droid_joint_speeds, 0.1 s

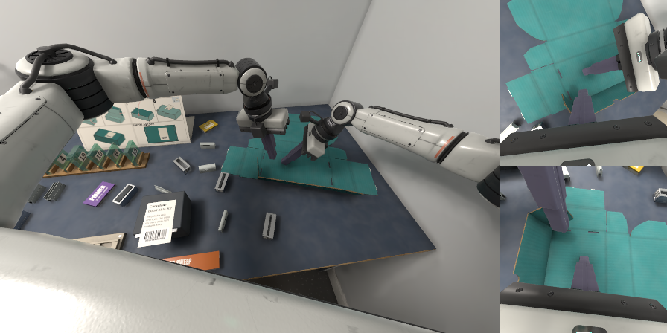R joints 80 23 -96 66 108 -58 -52, 568 -32 19, 2 47 -88, 100 -5 0, 0. L joints 92 23 -97 86 96 -67 51, 521 20 96, 8 -28 -96, -19 -95 26, 0. Torso joints 343. Base. Head 12 52. Camera 143 16 505, 60 13 -79, 21 -98 0

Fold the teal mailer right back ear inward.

[0.12, 0.05, -0.06, 0.05, -0.04, -0.04, 0.71, 1.00, -0.11, 0.00, -0.01, 0.06, -0.27, 0.26, -0.52, 1.00, 0.001, 0.000, 0.000, 0.00, 0.00, 0.00]
